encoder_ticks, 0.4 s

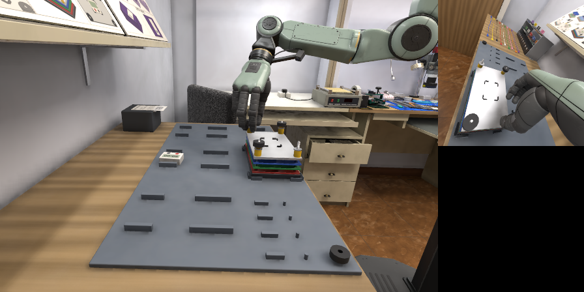R joints 9 14 84 36 -90 -76, 577 46 100, 0 0 -100, 34 94 -1, 42, tips 20 23 149, 31 84 150, 8 84 149, -13 49 79. Torso joints 788. Base. Camera 569 717 281, 14 -92 -36, -99 -16 3
2150,2212,3002,2456,1021,1181,42,20,23,149,31,84,150,8,84,149,-13,49,79,788,0,0,2048

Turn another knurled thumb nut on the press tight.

2133,2263,2925,2458,1053,1179,33,19,32,148,31,85,150,8,85,149,-13,49,79,788,0,0,2048
